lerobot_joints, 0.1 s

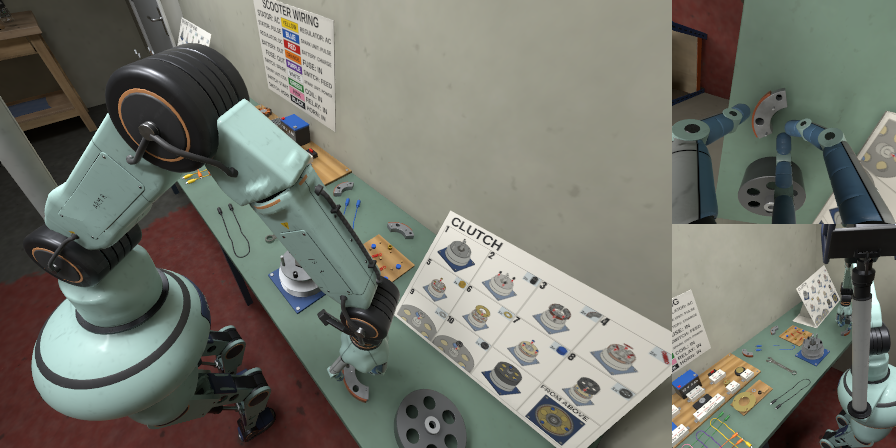R joints 51 37 107 12 32 -51, 285 -379 64, 1 2 -100, 98 -18 0, 31, tips 0 -51 147, 8 5 146, -9 5 147. Torso joints 289. Base. Camera 109 -535 736, 41 55 -73, 79 -61 -2
{"j1.pos": 51.5, "j2.pos": 37.3, "j3.pos": 107.1, "j4.pos": 11.8, "j5.pos": 32.3, "j6.pos": -50.7, "grip.pos": 22, "thumb_x.pos": 0.0, "thumb_y.pos": -50.8, "thumb_z.pos": 146.6, "index_x.pos": 8.5, "index_y.pos": 4.9, "index_z.pos": 146.3, "middle_x.pos": -9.0, "middle_y.pos": 4.9, "middle_z.pos": 146.6, "t1.pos": 289.4, "forward.pos": 0.0, "left.pos": 0.0, "turn_left.pos": 0.0}

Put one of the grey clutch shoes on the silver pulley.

{"j1.pos": 52.0, "j2.pos": 39.0, "j3.pos": 106.3, "j4.pos": 11.4, "j5.pos": 31.2, "j6.pos": -52.3, "grip.pos": 22, "thumb_x.pos": 0.0, "thumb_y.pos": -51.0, "thumb_z.pos": 146.2, "index_x.pos": 8.3, "index_y.pos": 4.9, "index_z.pos": 146.3, "middle_x.pos": -9.4, "middle_y.pos": 5.2, "middle_z.pos": 146.6, "t1.pos": 289.4, "forward.pos": -0.1, "left.pos": 0.0, "turn_left.pos": 0.0}
